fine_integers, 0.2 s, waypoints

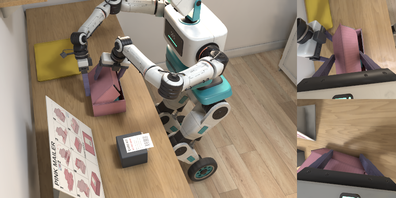R 588 -39 45, 5 38 -92, -11 -92 -38, 109. L 491 0 122, 28 -30 -91, -94 11 -32, 97. Base. Camera 747 1175 1199, -26 -65 -72, -93 37 1
58758,-3870,4475,-27472,1728,-444,10937,49065,36,12214,-19755,23312,-6552,9692,0,0,0

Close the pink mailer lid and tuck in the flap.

58487,-3838,4378,-27539,1627,-333,10921,49256,58,12064,-19678,23267,-6532,9645,-3,-4,-3
